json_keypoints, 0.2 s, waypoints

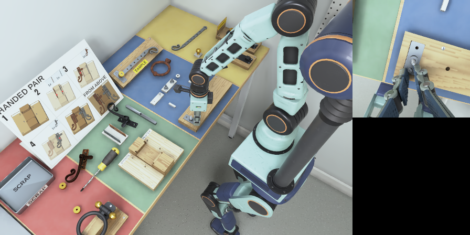R 310 93 43, -1 0 -100, 62 -79 0, 13. Base. Camera -68 633 1045, 37 -41 -83, -74 -67 -1
{"arm": {"points": [311.4, 92.6, 163.0, 300.1, 105.5, 43.1, 320.5, 79.5, 43.0]}, "base": [0.0, 0.0, 0.000]}

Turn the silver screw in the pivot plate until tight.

{"arm": {"points": [312.6, 91.4, 162.0, 303.4, 96.7, 42.1, 319.9, 85.4, 42.0]}, "base": [0.0, 0.1, 0.000]}
